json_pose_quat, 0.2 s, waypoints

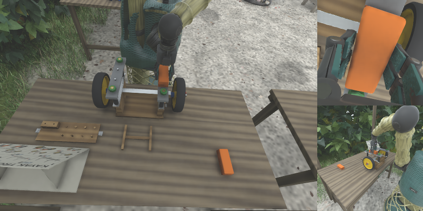R 194 -577 262, 0 -1 -100, 97 25 0, 54. Base. Camera 279 -1115 768, -9 57 -82, 96 27 8
{"arm": {"position": [0.194, -0.577, 0.262], "rotation": [0.004, 0.612, 0.791, -0.003], "gripper": 0.054}, "base": [0.000, 0.000, 0.000]}

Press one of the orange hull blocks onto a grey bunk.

{"arm": {"rotation": [0.000, 0.616, 0.788, -0.002], "gripper": 0.062}}
